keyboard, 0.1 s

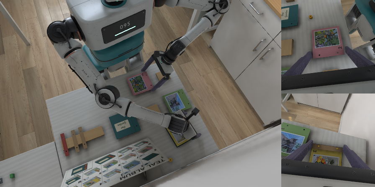R 290 992 295, 48 84 26, 47 0 -88, 115. L 75 998 559, -49 85 -20, -38 0 92, 128. Base. Camera 1024, 3 90 43, 100 -3 0

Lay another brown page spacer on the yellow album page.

R> f1 z13
